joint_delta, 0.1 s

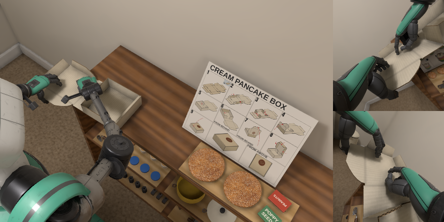R joints 70 -7 -87 56 59 -33 5, 515 252 759, 8 15 -99, 47 87 17, 0, tips 33 78 95, 29 110 121, 5 40 64, -10 37 58, -22 38 55. L joints -24 25 20 124 27 -39 4, 431 368 770, 35 3 -94, -94 -6 -35, 77, tips 15 1 124, 21 -91 125, 4 -91 125, -13 -92 122, -28 -94 108. Torso joints 222. Base. Camera 12 -578 1948, 45 35 -82, 61 -79 0

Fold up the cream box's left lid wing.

R501487495477509487489500t500500500i499491503m500499501r500500500l500500501 L523521504511509436517498t500498500i500500500m500500500r500500500l500500500 B500500500
